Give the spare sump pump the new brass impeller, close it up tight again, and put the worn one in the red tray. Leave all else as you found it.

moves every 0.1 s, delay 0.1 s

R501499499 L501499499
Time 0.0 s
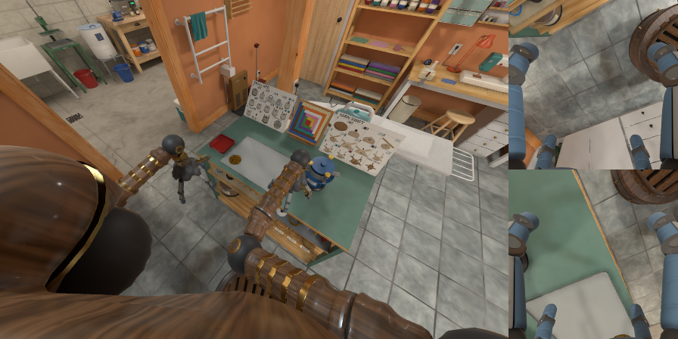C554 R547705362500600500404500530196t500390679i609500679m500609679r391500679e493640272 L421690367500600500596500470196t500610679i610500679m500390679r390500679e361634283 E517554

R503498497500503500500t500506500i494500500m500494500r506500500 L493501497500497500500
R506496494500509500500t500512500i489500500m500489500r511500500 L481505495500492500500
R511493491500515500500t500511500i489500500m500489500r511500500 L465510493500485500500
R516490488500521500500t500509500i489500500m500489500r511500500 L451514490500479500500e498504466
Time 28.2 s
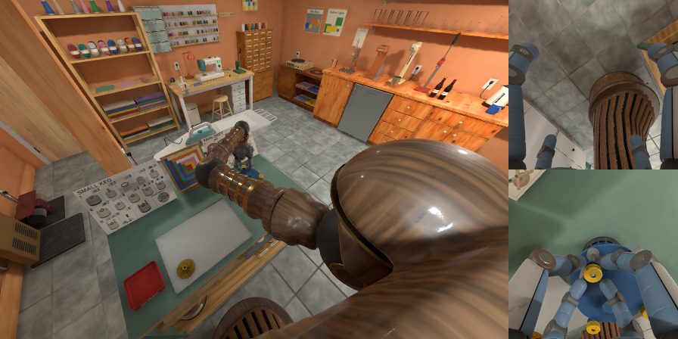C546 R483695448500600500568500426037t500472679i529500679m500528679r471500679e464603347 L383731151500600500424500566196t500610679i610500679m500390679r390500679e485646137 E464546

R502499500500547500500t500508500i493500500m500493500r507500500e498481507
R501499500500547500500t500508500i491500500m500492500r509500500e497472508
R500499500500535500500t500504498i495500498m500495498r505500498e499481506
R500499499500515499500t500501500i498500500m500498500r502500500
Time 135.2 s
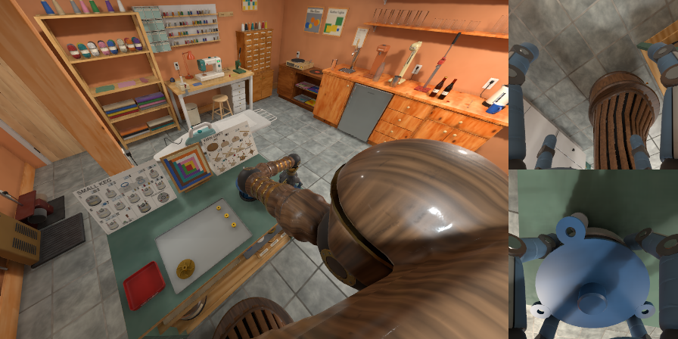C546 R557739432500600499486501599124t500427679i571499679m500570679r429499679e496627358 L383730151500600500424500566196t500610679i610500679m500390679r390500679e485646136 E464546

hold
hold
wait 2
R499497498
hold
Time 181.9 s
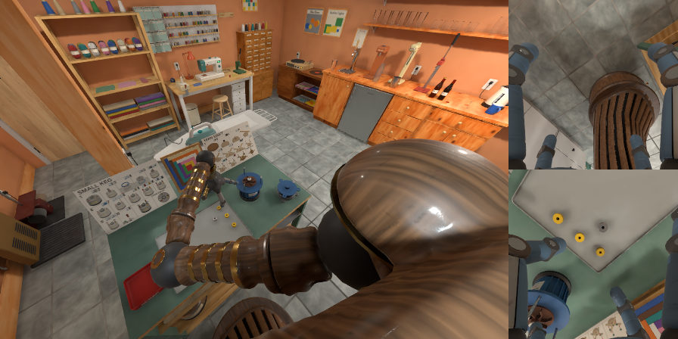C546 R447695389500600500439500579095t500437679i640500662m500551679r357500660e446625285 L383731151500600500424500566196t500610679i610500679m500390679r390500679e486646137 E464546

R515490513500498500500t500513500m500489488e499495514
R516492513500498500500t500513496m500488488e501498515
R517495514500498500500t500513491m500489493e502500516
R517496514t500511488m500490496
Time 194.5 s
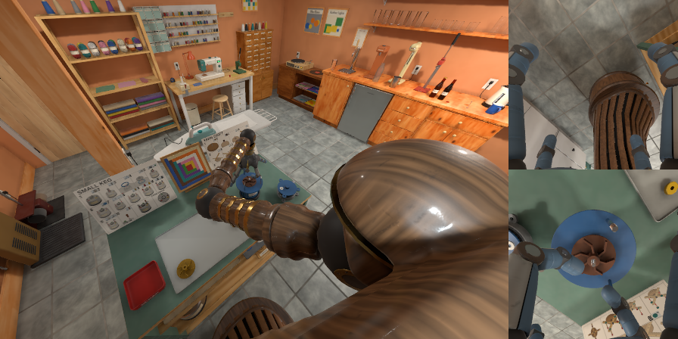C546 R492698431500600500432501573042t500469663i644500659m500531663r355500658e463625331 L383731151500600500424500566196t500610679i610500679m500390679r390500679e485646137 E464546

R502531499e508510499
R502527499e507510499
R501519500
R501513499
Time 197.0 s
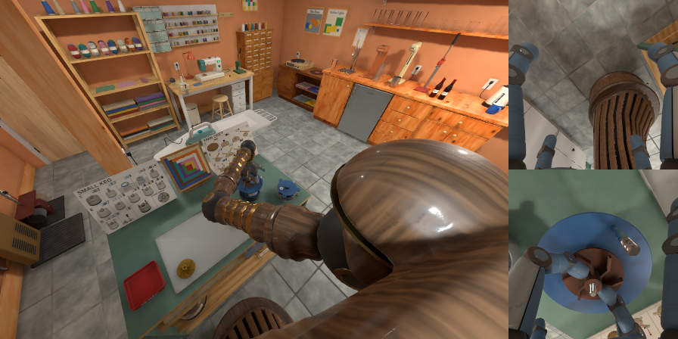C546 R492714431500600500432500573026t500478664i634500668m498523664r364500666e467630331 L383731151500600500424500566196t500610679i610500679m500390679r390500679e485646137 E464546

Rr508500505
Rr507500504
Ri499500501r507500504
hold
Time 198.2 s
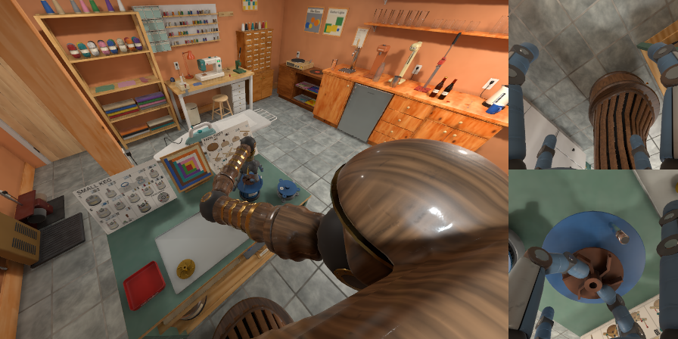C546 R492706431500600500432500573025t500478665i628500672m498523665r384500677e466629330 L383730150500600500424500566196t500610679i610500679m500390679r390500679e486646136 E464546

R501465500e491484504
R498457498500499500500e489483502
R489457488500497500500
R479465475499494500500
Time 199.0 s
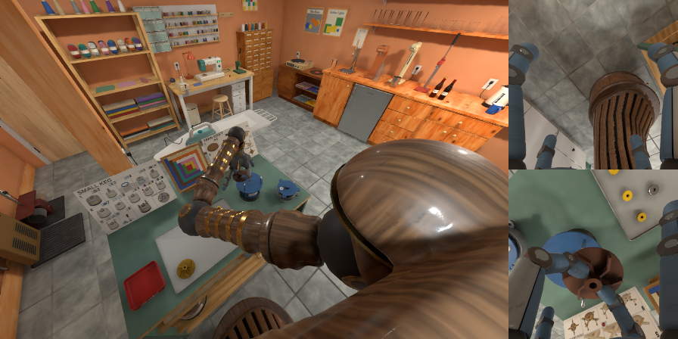C546 R477684415500600500423500563025t500478665i628500672m498523665r384500677e454624317 L383731151500600500424500566196t500610679i610500679m500390679r390500679e486646137 E464546

R462504456499489500500e490508453
R462504457499490500500e493507454
R463506457499490500500e495507455
R463508457499490500500e497507456
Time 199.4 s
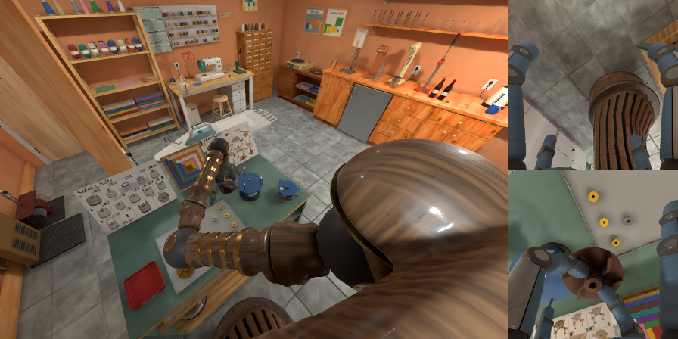C546 R460687396500600500413500550025t500478665i628500672m498523665r384500677e449627295 L383731151500600500424500566196t500610679i610500679m500390679r390500679e486646137 E464546

R464511457499490500500e500507457
R464513458499490500500e502506459
R464515459499490501500e504506461
R464515458499490501500e505505463
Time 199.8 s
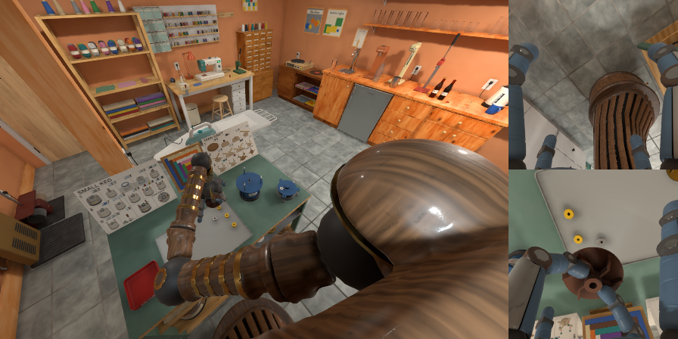C546 R443692377501600500407501536025t500478665i628500672m498523665r384500677e449631276 L383731151500600500424500566196t500610679i610500679m500390679r390500679e486646137 E464546

R464515458500490500500e506504465
R465515459500490500500e507503467
R465515459499490501500m505469473e508502470
R464515458499490501500e508502473
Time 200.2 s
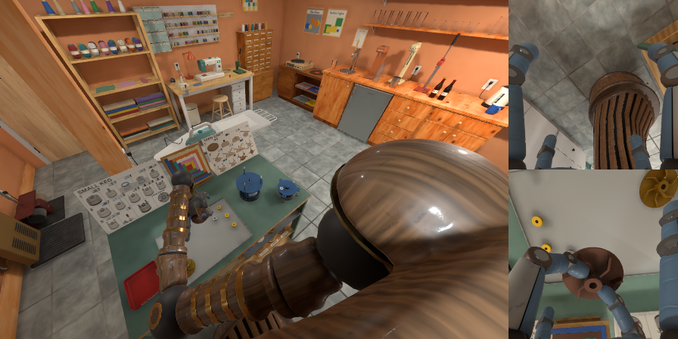C546 R427700359501600500402501521025t500478665i628500672m498523665r384500677e452633260 L383731151500600500424500566196t500610679i610500679m500390679r390500679e486646137 E464546

R464514458500490500500e507501475
R464514458500490500500e506501477
R464515459500491501500e506500480
R464515458499491501500e505499483
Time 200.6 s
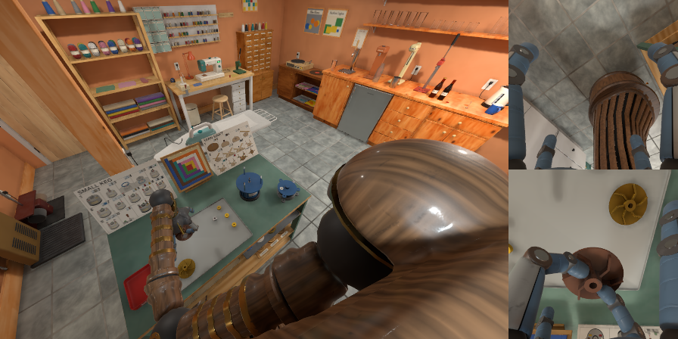C546 R410707341501600500400501506025t500478664i628500672m498523665r384500677e456634249 L383731152500600500425500566196t500610679i610500679m500390679r390500679e486646138 E464546

R464514458499490501500e504498485
R465514459500490501500e503498488
R464514459500490501500e502497490
R464515458500490501500e500497493
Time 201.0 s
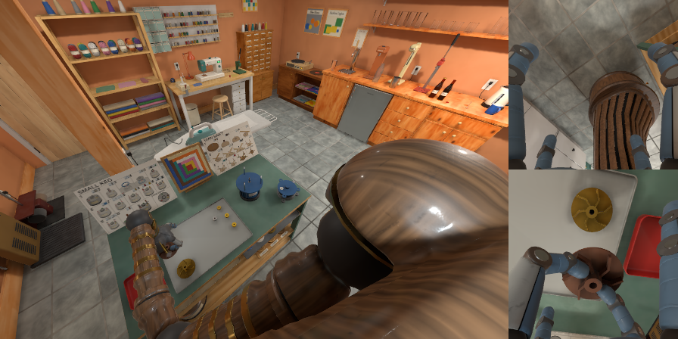C546 R393715323501600500400501492025t500478664i628500672m498523665r384500677e458634242 L383731152500600500424500566196t500610679i610500679m500390679r390500679e486646138 E464546

R464514458500490501500e498496496
R465513459500490501500e496495499
R468513462499491501500t499521482m506469473e495494502
R472512467499492501500e494494505
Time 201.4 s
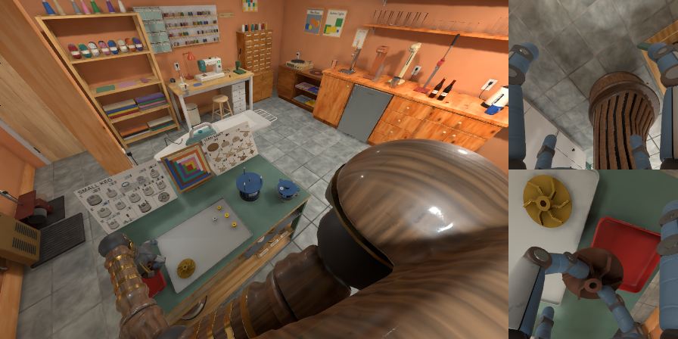C546 R377722304501600500403501476025t500478664i628500672m498523665r384500677e457632241 L383731152500600500425500566196t500610679i610500679m500390679r390500679e486646138 E464546

R479508476500494501500e494495505
R486504484500496501500
R494501492
hold
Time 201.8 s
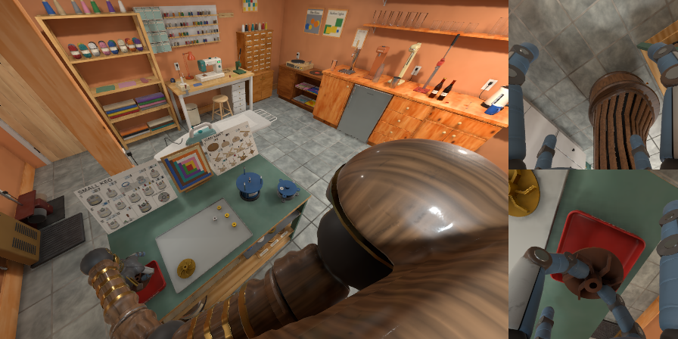C546 R369726294501600500405501469025t500478664i628500672m498523665r384500677e455630243 L383731152500600500424500566196t500610679i610500679m500390679r390500679e486646138 E464546

hold
hold
hold
R501498501
R501497501
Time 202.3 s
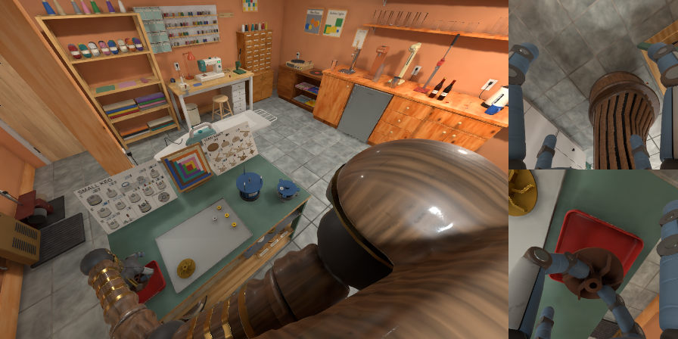C546 R368726294501600500405501469025t500478664i628500672m498523665r384500677e455630243 L383731152500600500424500566196t500610679i610500679m500390679r390500679e486646138 E464546

hold
hold
hold
R501510499
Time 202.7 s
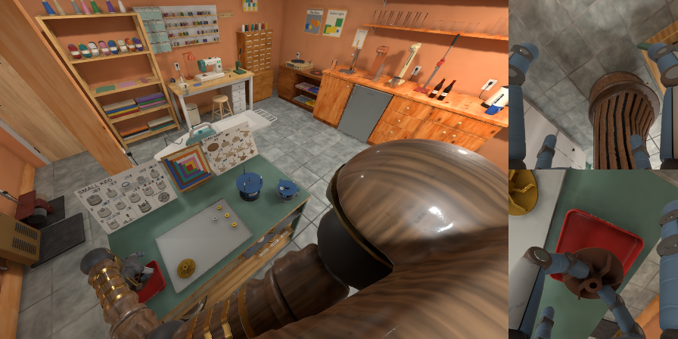C546 R368726295501600500405501469025t500478664i628500672m498523665r384500677e455630243 L383731152500600500424500566196t500610679i610500679m500390679r390500679e486646138 E464546

R501523500
R502531500t499521482m507469472
R502532500
R502525500
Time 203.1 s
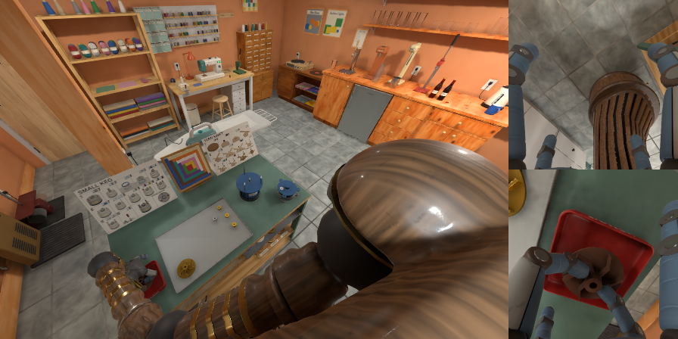C546 R368737294501600500405501469025t500478664i628500672m499523664r384500677e455633248 L383731152500600500424500566196t500610679i610500679m500390679r390500679e486646138 E464546

R502516500t499517487i501500499m503476481
R502507499t500506496i501500500m502491494
Rt500499500m501500500
R501498500t500499500i501500499m501501500
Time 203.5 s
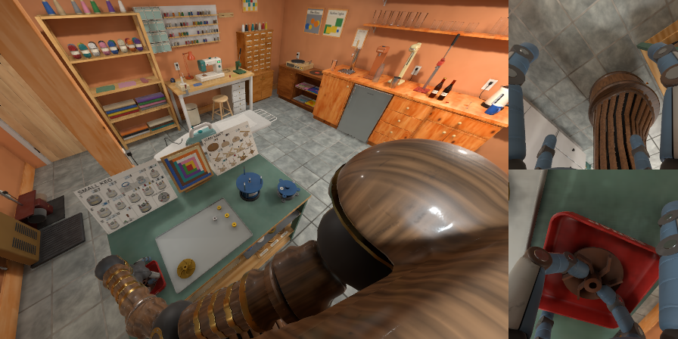C546 R368743294501600500405501469026t500478665i627500673m497523665r384500677e456635253 L383731152500600500424500566196t500610679i610500679m500390679r390500679e486646138 E464546

Rt500498500m501502500
Rt500498499m501502499
Rt500494499i502500499m501506499r495500497
Rt500490498i511500492m501510498r483500491
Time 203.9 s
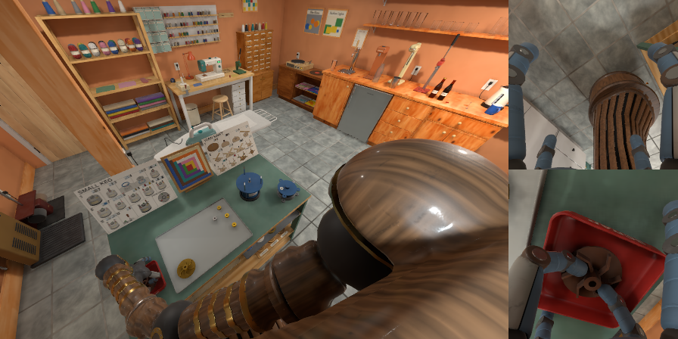C546 R368743295501600500405501469031t500475665i627500672m499525664r384500677e456635253 L383731152500600500424500566196t500610679i610500679m500390679r390500679e486646138 E464546

Rt500491497i513500491m501508499r480500489
Rt500496498m501503499r481500488
Rt500501499i509500492r489500491
Ri506500494r494500495
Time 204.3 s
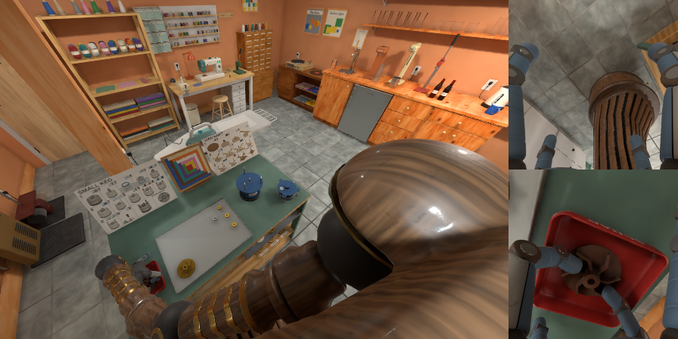C546 R368743295501600500405501469048t500466662i640500663m500533663r362500665e456635253 L383731152500600500424500566196t500610679i610500679m500390679r390500679e486646138 E464546

Ri505500495r495500496
Rr495500496
Rr495500496
R501497500t500501500m500498500r495500495e498496498
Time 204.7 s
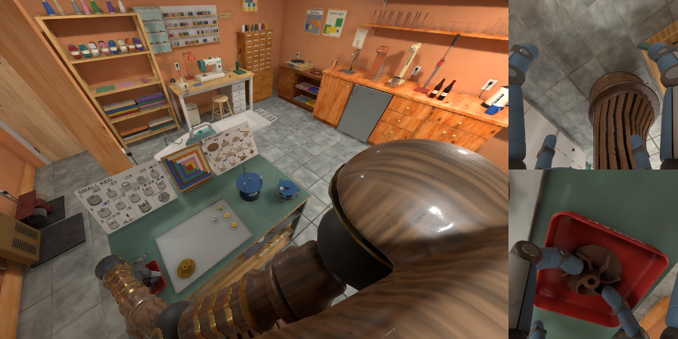C546 R368743295501600500405501469045t500468662i645500658m500532663r358500661e456635253 L383731152500600500424500566196t500610679i610500679m500390679r390500679e486646138 E464546

R501487500i500500501m500497499r497500497e498494491
R504476500t500505497i497500503m500490494r500500499e501495484
R518471506500499500500t500499500i500501500m500499499r496500496e509501475
R533471512500498500500t500504498i496500503m500493497r498500498e517507471
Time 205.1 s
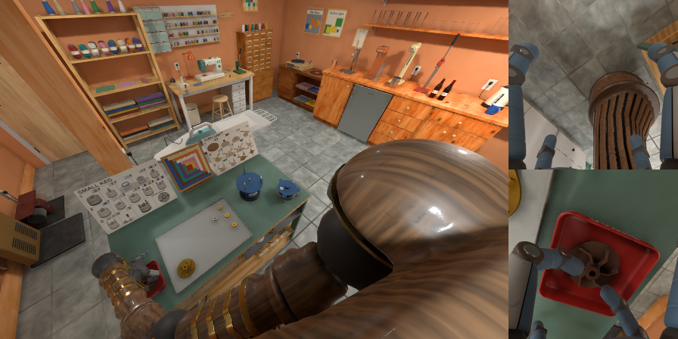C546 R370736295500600500405500469037t500471661i644500659m500527660r360500663e456633248 L383731152500600500424500566196t500610679i610500679m500390679r390500679e486646138 E464546

R546481517500497500500t500499502i502500498m500505503r492500493e523513474
R553492520500497499500m500504503e526518480
R556497522500496499500t500498502r495500496e527520485
R555498521500496499500r498500498e526519489
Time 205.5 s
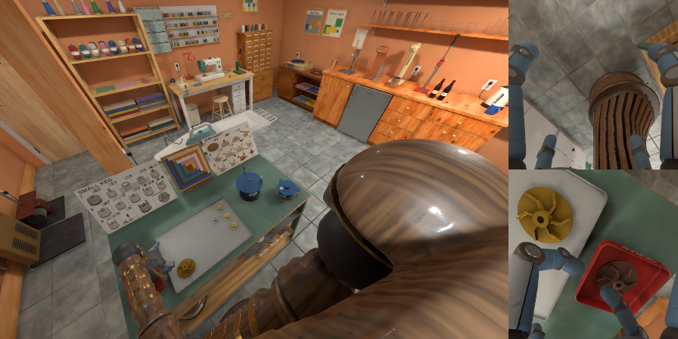C546 R389729303499600500407499464040t500470662i645500658m500529662r354500658e465639237 L383731152500600500424500566196t500610679i610500679m500390679r390500679e486646138 E464546

R549498519500497499500e523517493
R542498516500498498500e519514496
R531498512500498498500e513510498
R521500508e508506499
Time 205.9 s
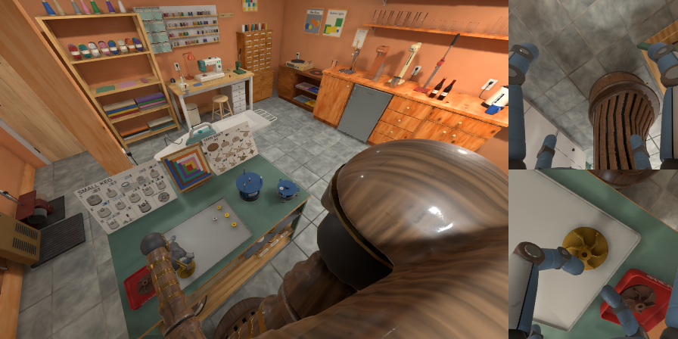C546 R409728310500600500408500460041t500469663i645500658m500530663r354500657e476647232 L383731152500600500424500566196t500610679i610500679m500390679r390500679e486646138 E464546

R510500504
hold
hold
R501500500500500500500
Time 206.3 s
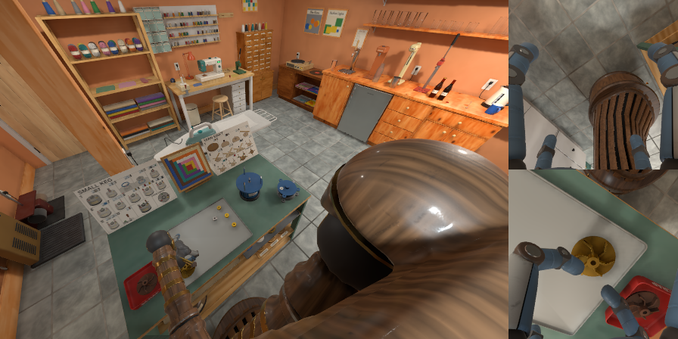C546 R412728311500600500409500460041t500469663i645500658m500530663r354500657e478648232 L383731152500600500424500566196t500610679i610500679m500390679r390500679e486646138 E464546

hold
R501506501
R500516501
R500525501
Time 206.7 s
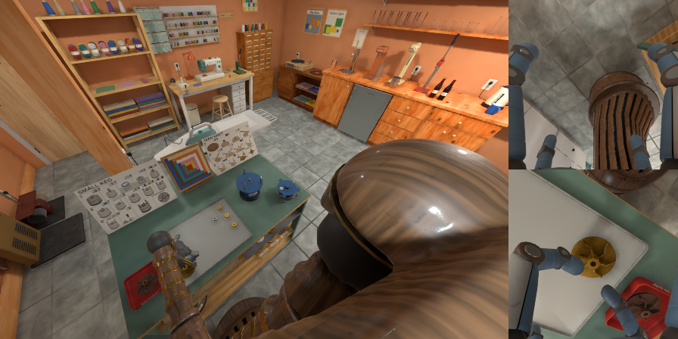C546 R412730312501600500409500460041t500469663i645500658m500530663r354500657e478649232 L383731152500600500424500566196t500610679i610500679m500390679r390500679e486646138 E464546

R500531500
R500528500e502504507
R501520500e501502504
R501511500
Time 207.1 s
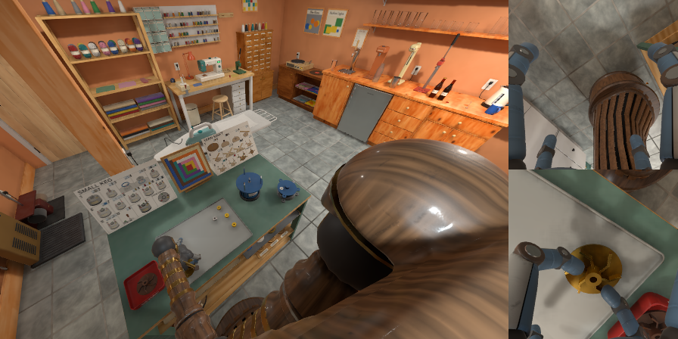C546 R412743312501600500409501460041t500469663i645500658m500530663r354500657e479651236 L383731152500600500424500566196t500610679i610500679m500390679r390500679e486646138 E464546

R501504500
hold
hold
R501500500t500505500m500495500
hold
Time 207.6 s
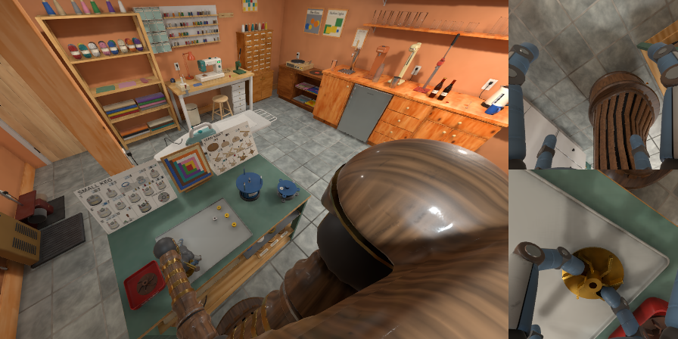C546 R412745312500600500408500460042t500469663i645500658m500530663r354500657e480652237 L383731152500600500424500566196t500610679i610500679m500390679r390500679e486646138 E464546

Rt500505500m500495500
Rt500505500m501494500
Rt500505499m501494499
Rt500506499m501493499
Rt500507498m501492498
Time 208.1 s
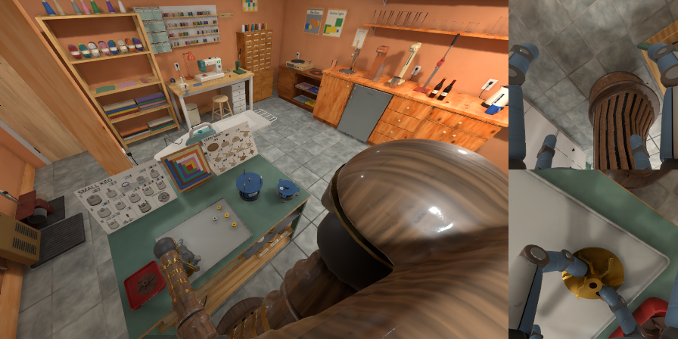C546 R412745312500600500408500460031t500475664i645500658m499526665r354500657e480652237 L383731152500600500424500566196t500610679i610500679m500390679r390500679e486646138 E464546

hold
Rt500508498m501492498
Rm502491498
Rt500509497
Rt500509497m502490497
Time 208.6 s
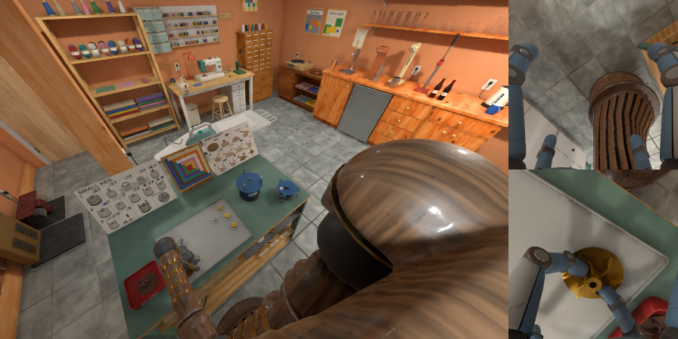C546 R412744312500600500408500460029t500477666i645500658m498525666r354500657e480652237 L383731152500600500424500566196t500610679i610500679m500390679r390500679e485646138 E464546

Rt500510496m502489496
Rt500511496
hold
Rm502488495
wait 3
Rm502487495
hold
hold
Rt500512491i499500501m502486490r502500501
Rt500520485i495500504m502474480r506500505
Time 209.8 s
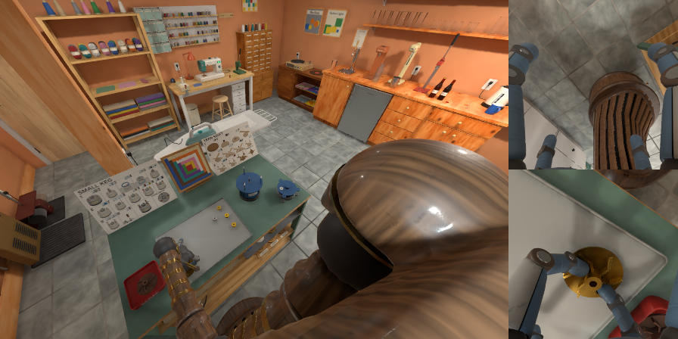C546 R412744312500600500408500460027t500478668i645500658m498524668r354500657e479652237 L383731152500600500424500566196t500610679i610500679m500390679r390500679e485646138 E464546

Rt500527478i492500506m502465470r508500506
Rt500527477i492500506m503463467r508500506
Ri492500506m503463468r508500506
Ri492500505r508500506
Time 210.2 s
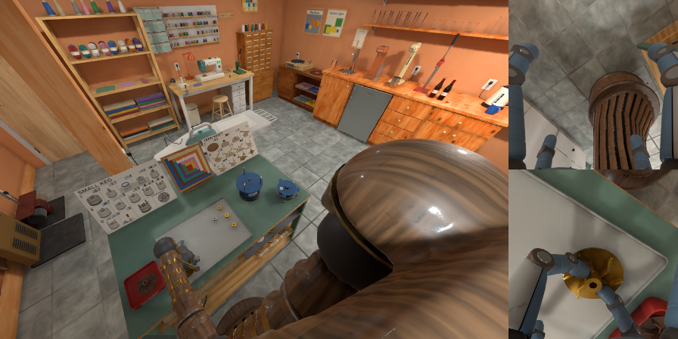C546 R412744312501600500408501460024t500480667i639500663m497524666r361500663e480652237 L383731152500600500424500566196t500610679i610500679m500390679r390500679e485646138 E464546

Ri492500505r508500505
Ri492500505r508500505
Ri494500504r508500505
Ri494500504r508500505
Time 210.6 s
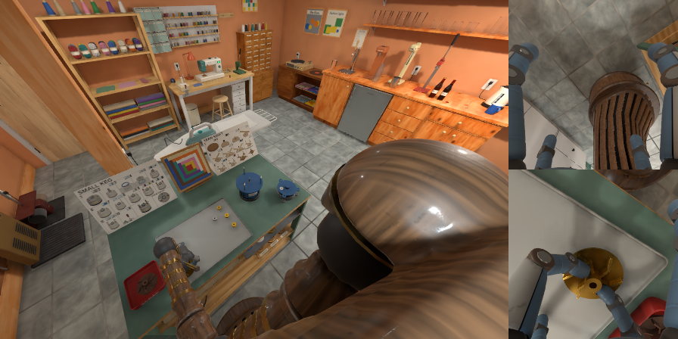C546 R412744312501600500408501460024t500480667i629500669m496523666r371500670e480652237 L383731152500600500424500566196t500610679i610500679m500390679r390500679e485646138 E464546

Ri494500504r509500505
Ri493500504
Ri493500504r509500504
R501497500i493500503r509501504
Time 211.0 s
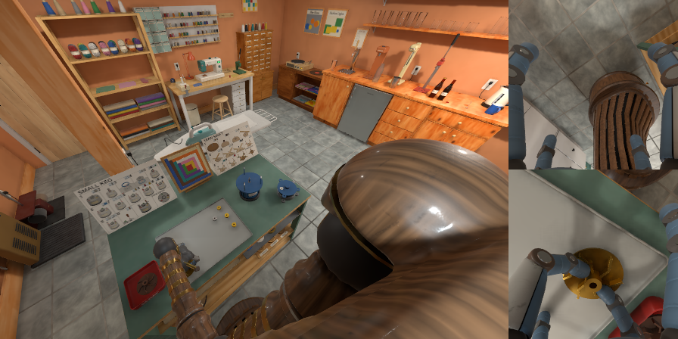C546 R412744312500600500408500460024t500480667i622500674m496523666r375499673e480652237 L383731152500600500424500566196t500610679i610500679m500390679r390500679e486646138 E464546

R502488500
R504475503
R508462511e494493494
R515459522500501500500e492493500
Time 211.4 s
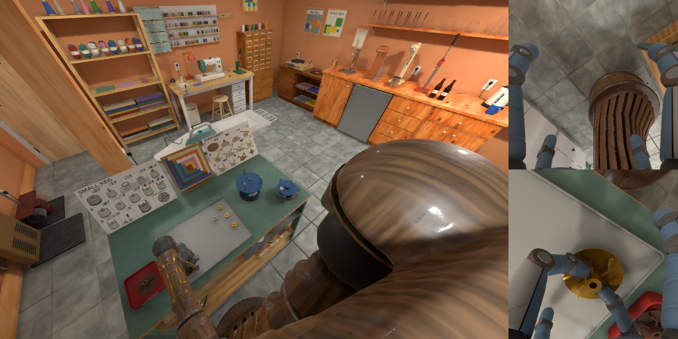C546 R412739312500600500409500460024t500480667i615500677m496523667r384500676e480651235 L383731152500600500424500566196t500610679i610500679m500390679r390500679e486646138 E464546

R523466534500503500500e492498509
R528473541500503500500e491501516
R529476543500503500500e491502519
R528477543500503500500e490501522
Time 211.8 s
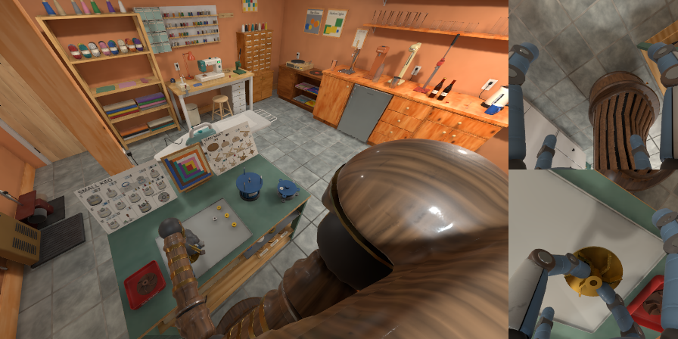C546 R421724326500600500407500462023t500481667i615500677m499523667r384500676e477650238 L383731152500600500424500566196t500610679i610500679m500390679r390500679e486646138 E464546

R529477543500503499500e490501525
R529476542500503499500e489501526
R530477542500503500500m497464468e489501528
R530477543e489500530
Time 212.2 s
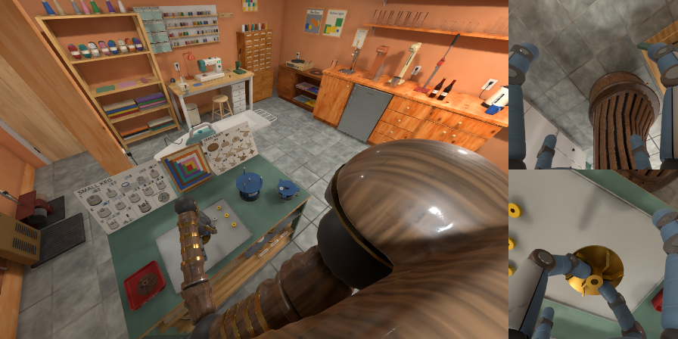C546 R433714344501600500406500466022t500481667i615500677m501523667r384500676e472651249 L383731151500600500424500566196t500610679i610500679m500390679r390500679e486646138 E464546

R530477543501502500500e489498532
R529477542501503500500e489497533
R529477542500503500500e487494535
R529476542500503500500e476480534
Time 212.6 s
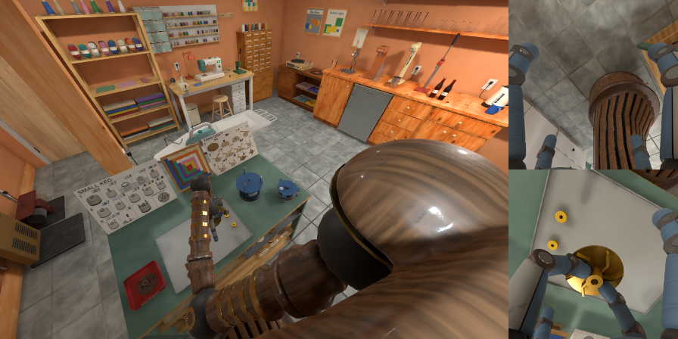C546 R446704363500600500405500470022t500481667i615500677m501523667r384500676e467650263 L383731151500600500424500566196t500610679i610500679m500390679r390500679e486646137 E464546

R529476542501503500500e467468533
R529476542501503500500e475473537
R529477541501503500500t501525478m496464467e481476541
R530479543501503500500e484474543
